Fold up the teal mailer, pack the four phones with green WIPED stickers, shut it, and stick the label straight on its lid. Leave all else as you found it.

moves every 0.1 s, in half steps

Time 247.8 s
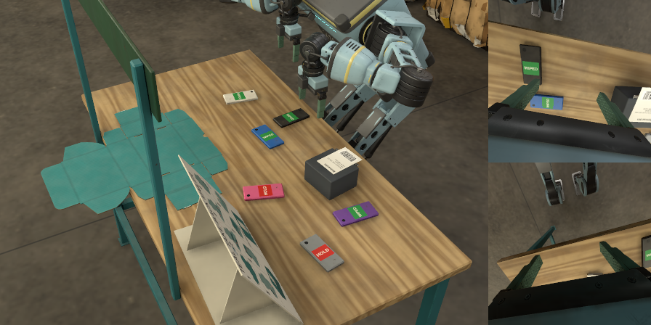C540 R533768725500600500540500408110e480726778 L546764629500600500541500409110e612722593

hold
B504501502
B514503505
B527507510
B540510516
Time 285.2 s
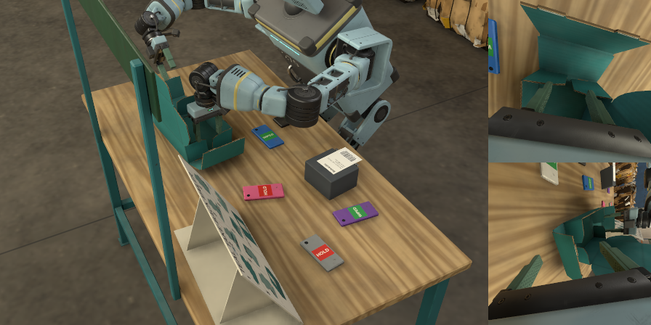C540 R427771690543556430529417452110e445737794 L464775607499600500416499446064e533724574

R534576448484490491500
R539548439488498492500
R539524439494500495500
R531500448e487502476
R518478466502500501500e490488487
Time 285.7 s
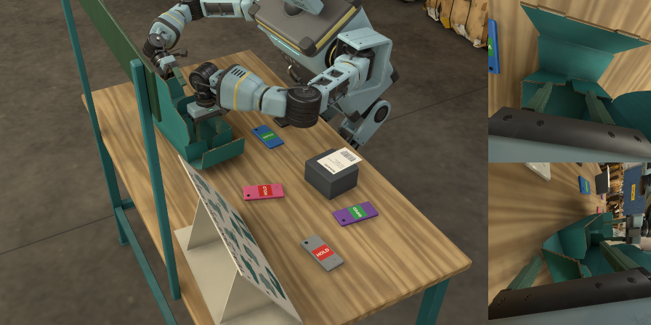C540 R437779676548549427526413459110e441745786 L464775607499600500416499446064e533724574

R512464476e490482487
R514464475
R517468470
R521472466
R524478463500500500500
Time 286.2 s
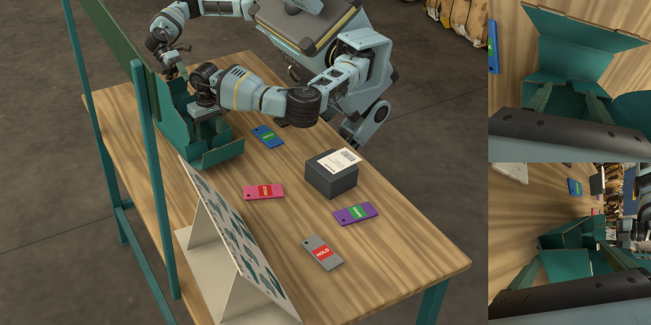C540 R442770669547550427527413458110e439741782 L464775607499600500416499446064e533724574

R524486460
R520494464498500499494
R512498476497500497500
R503506490497500497477
R498516499500500500500
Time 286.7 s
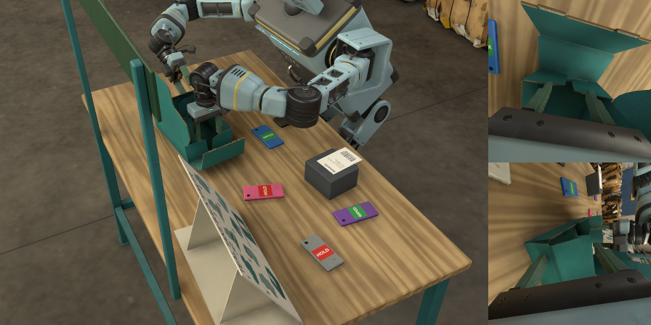C540 R445769663547549427527413459084e437742777 L464775607499600500416499446064e533724574

R496522502505500504472
R495526503509500505500
R496520502509500505500
R497512500
hold
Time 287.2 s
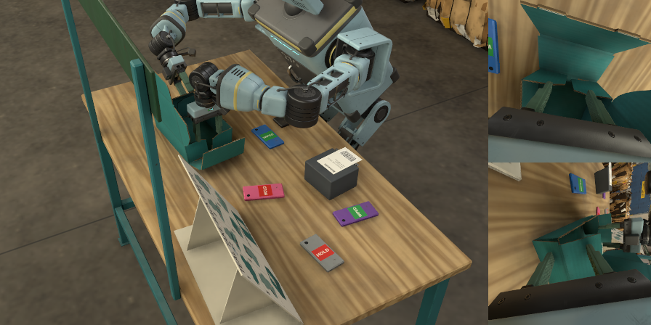C540 R445773664545555430530416454062e437741777 L464775607499600500416499446064e533724574

hold
L504534498
hold
R498502496
hold
R500504494
hold
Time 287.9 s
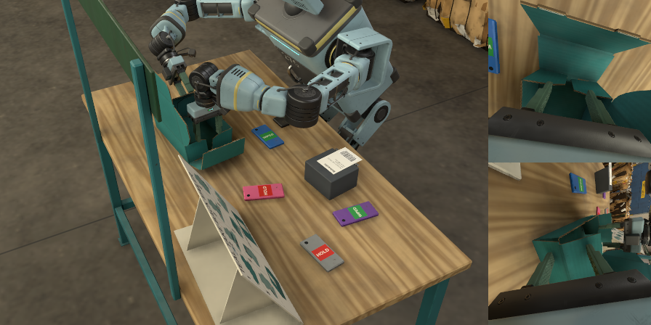C540 R445774664545555429530416454062e437742777 L464775607499600500416499446064e533725574

R498502496
hold
R500502497503500500500
R501504496513498506500e491476482
R502508491525494511500
R502508491531494513500
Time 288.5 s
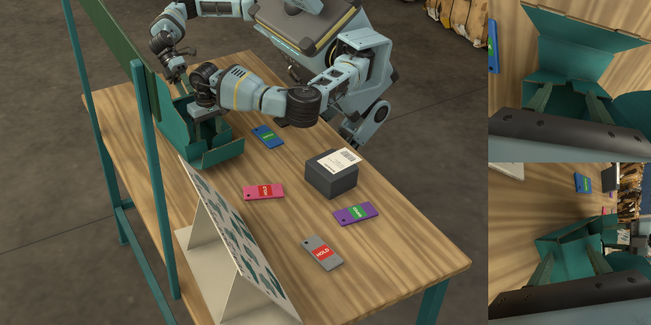C540 R445774663544563436534422447062e435738773 L464775607499600500416499446064e533725574

R502510491532494514500
R501512493532496514500
R501514493534496513500
R501514493534496513500
R500514494534496513500
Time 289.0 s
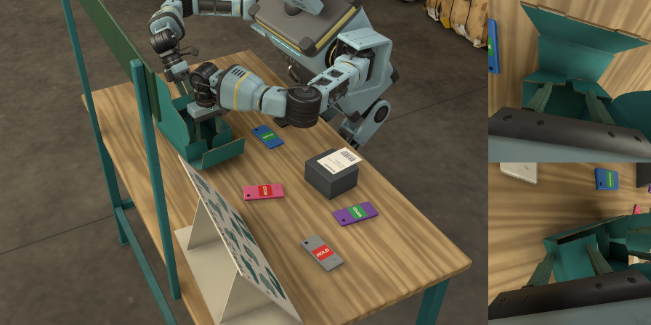C540 R446777662538584460545446429062e432729760 L464775607499600500416499446064e533725574

R498514496534496513500
R498516496533496510497e499470439
R500516497535496509500e502472436
R500516497535496509500e505478436
R498518499535498509494e508482436
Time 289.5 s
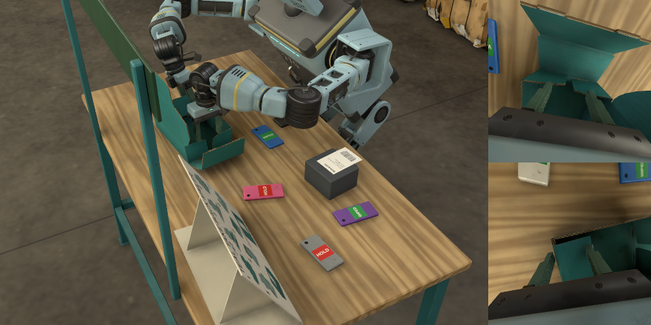C540 R446780661530595490552475419059e432722743 L464775607499600500416499445064e533725574

R497522500536498507486
R496526502535498506500
R496530502534498503490
R489528509534500503500
R490528512534500503490
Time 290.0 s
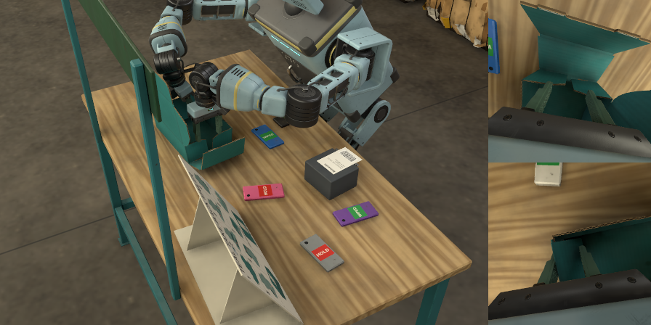C540 R445785664525594522554505416037e435721727 L464775607499600500416499446064e533725574

R485528521535502506500
R483528523533502507493
R488520524528502498500
R494514519520502488500
R496514515511502491500
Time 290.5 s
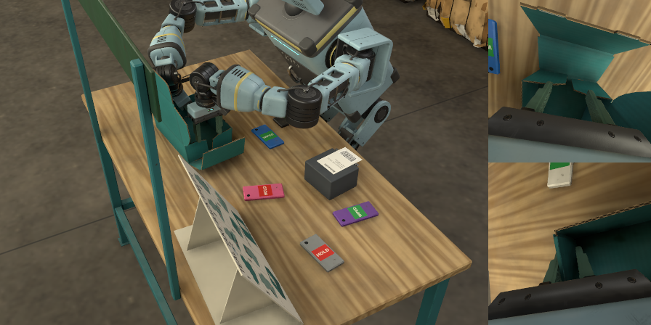C540 R443788668527586544553525419025e438724718 L464775607499600500416499445064e533725574

hold
hold
R497502500500500500500 L497502500500500500500
hold
hold
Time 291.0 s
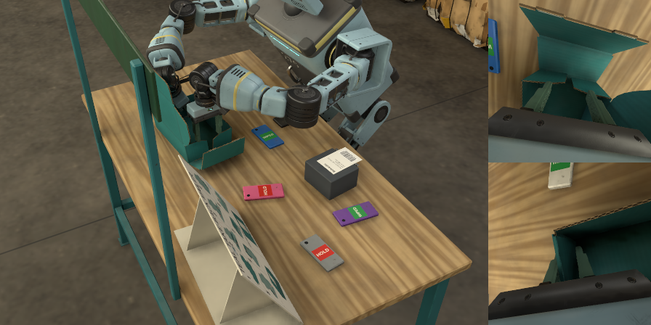C540 R442789668528586543552524418024e438724718 L463775607499600500416499446066e533725574

hold
R500502500500500500503
R500502500
L500504500
R499510507504500501500 L503518500
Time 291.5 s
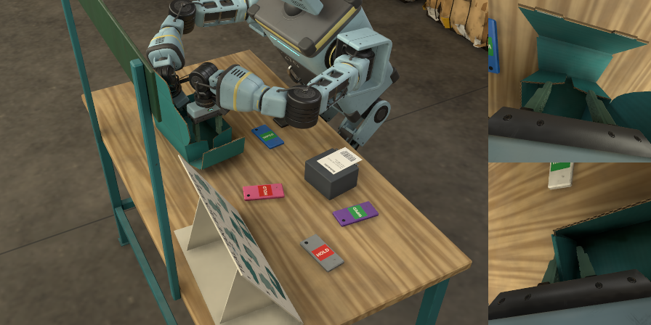C540 R442789668528586543552524418028e438724718 L463775607499600500416499445066e533725574

R497520513506500500500 L504532498500500497500
R497526513 L506536500
R498534512504500498500
R498538512 L504536501
R499542510
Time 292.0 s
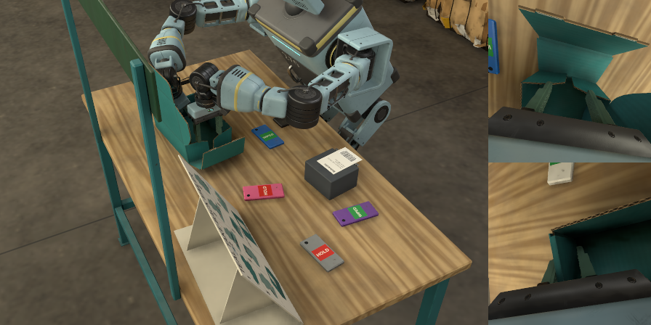C540 R442791668525586544553526419028e438725718 L464775607499600500416499445064e533725574

R501540511505502491497
hold
hold
R504534514510504488500
hold
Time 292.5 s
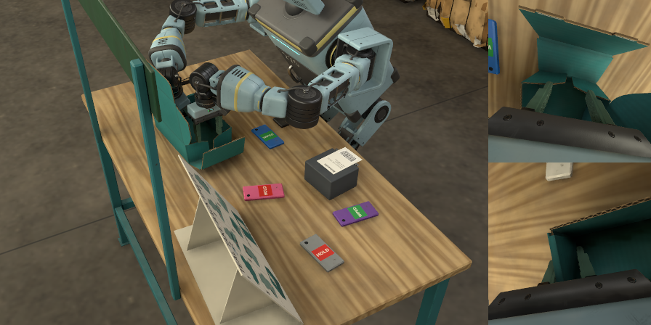C540 R441792668523588543553526419028e438725719 L464775607499600500416499445064e533725574

hold
hold
R507508511510504488508 L502522501
R506486508508504488506 L502508501500502497508
R503486500497502495500 L502492501
R494496492480500504500 L506474500501498498505
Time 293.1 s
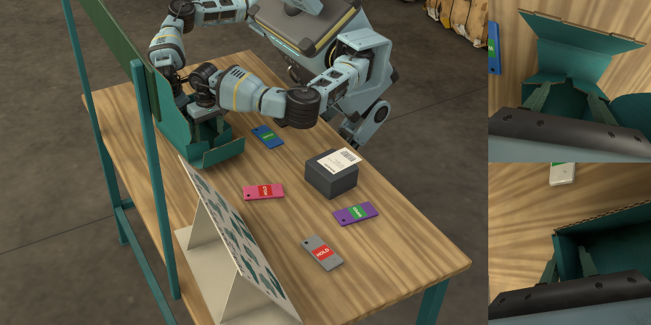C540 R442790669525587542553524419034e437724720 L464775607501600500416501446072e533725574

R490500487474498509500 L519446484506480492500
R489502485473498511495e491484532 L536432470514462483506e522468487
R489504482471496512500 L548442465522448477500e532476480
R487504484470496514500 L555460466529440475506e540494474
R489504485470496514500 L558476465534436476500
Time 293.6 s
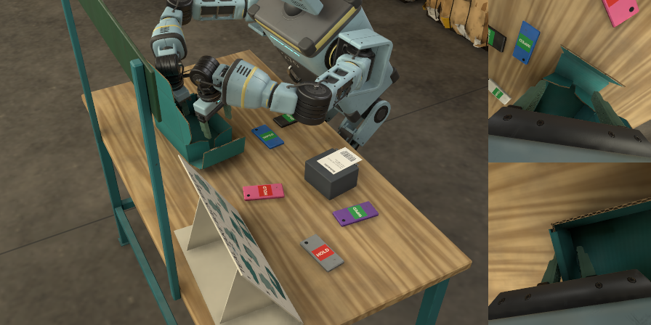C540 R439790665513597518554508416029e434721730 L474761600513597519443522421088e540720570

R490504487474498512500 L558486465537436479506
R495502490484498507500 L557490464540436484500
R498500496495498503472 L554490464540436490506
R500500497499500502500 L551494465541434495500e615526466
L546502468541436501506
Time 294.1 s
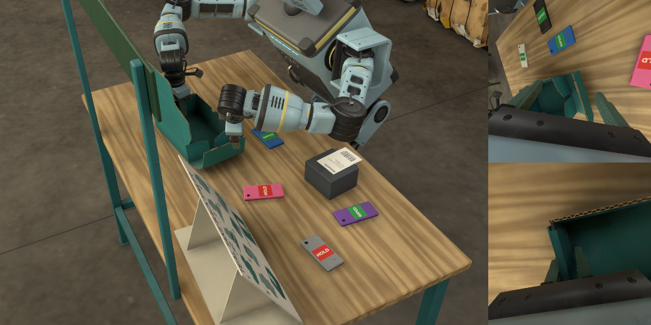C540 R437790662507600505555501416014e433720735 L489757590500582557499557418100e564727560

L528524482542436507500
L508550496540436508504
L491570511535444511500
L478578523528456513500
L468574541521474512500e520532504
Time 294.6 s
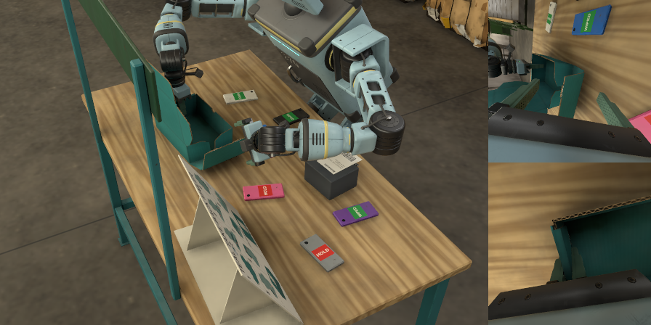C540 R437790662507600505554500416009e433720735 L491771590459558571530582451110e589738559

L461558556515490510500e483526501
L458534562510500506500e466522500
L464514558506502505500e463518500
L475488542502500501500e474500499
L484468525
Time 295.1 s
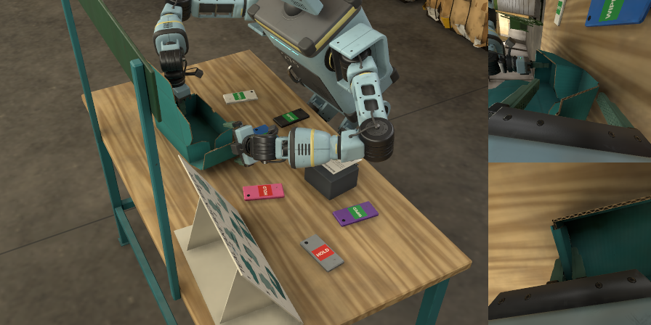C540 R437790662507600505554500416009e433720735 L481778604453549574527587459110e583743559

L486462522497500500500
L484466525497500500500
L481470531
L477474536
L476482537
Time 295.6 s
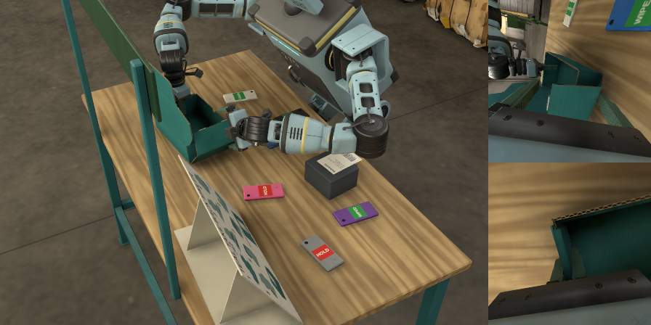C540 R437790662507600505555500416009e433720735 L476769612453550572527586458110e578739559

L476488537500500500494
L482494527502500501500
L491500513504500501475
L497512503
L501520498498500499472
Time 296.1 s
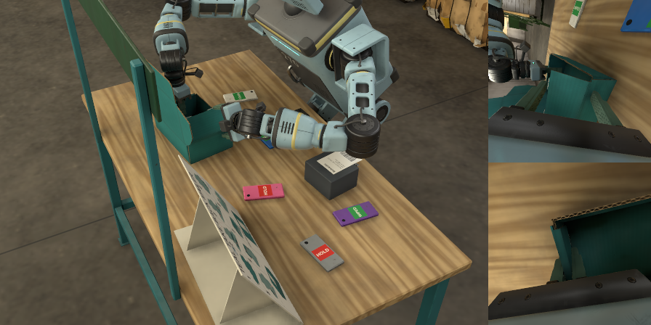C540 R437790662507600505554500416009e433720735 L473769617453549573527587459083e573740559

L504524495493500496500e501492498
L503522497491500495500
L501514498
L500506500498500499500
hold
